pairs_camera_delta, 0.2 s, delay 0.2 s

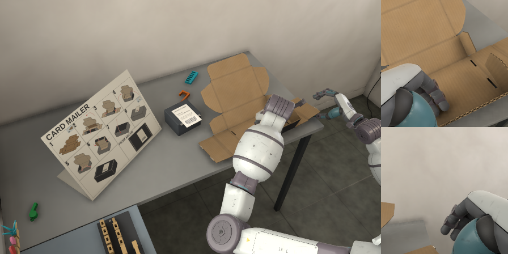R 564 -95 1466, -65 3 76, 14 -98 16, 60, tips 22 17 153, 30 98 155, 6 98 154. L 331 31 1339, 31 71 63, 45 47 -76, 45, tips 21 -25 153, 30 -91 155, 6 -91 155. Base. Camera 1081, 0 -66 -75

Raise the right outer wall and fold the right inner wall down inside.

R: position x=-1 y=-1 z=+2 rotation rx=+0.0 ry=-0.1 rz=+0.0 grip=-1 thumb thumb_x=+0 thumb_y=+1 thumb_z=+0 index index_x=+0 index_y=+0 index_z=+0 | L: position x=+3 y=+5 z=+17 rotation rx=-5.0 ry=+1.5 rz=-1.3 grip=+24 thumb thumb_x=+0 thumb_y=+13 thumb_z=+0 index index_x=+0 index_y=-12 index_z=+0 middle middle_x=+0 middle_y=-14 middle_z=+0
